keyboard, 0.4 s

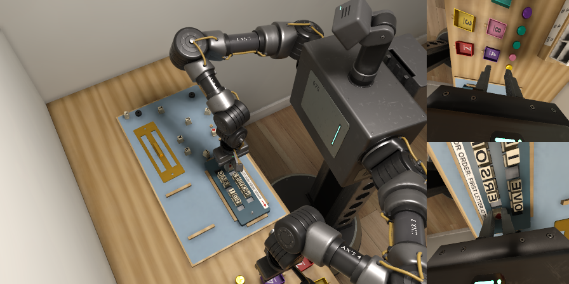R 44 1196 674, 0 100 0, -88 0 -48, 16. L 150 1063 277, 0 100 0, -89 0 -47, 31. Base. Camera 2061, -1 84 54, 100 1 0

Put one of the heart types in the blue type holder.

R> z15
